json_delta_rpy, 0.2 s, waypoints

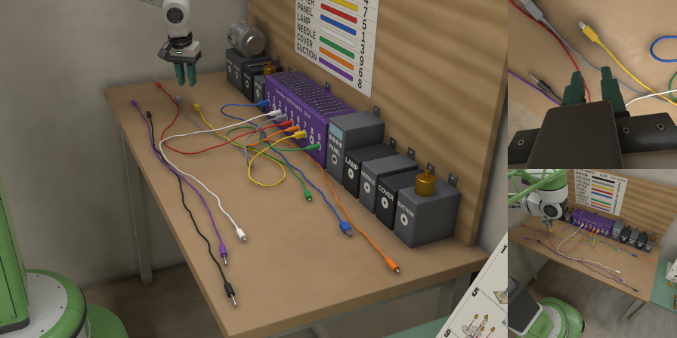R 537 282 955, 12 14 -98, 78 -63 0, 24. Base. Camera 121 -1336 1553, 32 82 -48, 93 -37 -2

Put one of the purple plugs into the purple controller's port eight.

{"arm": {"position": {"x": -34.3, "y": 39.0, "z": -2.9}, "rotation": {"roll": 0.5, "pitch": -0.2, "yaw": 9.5}}}
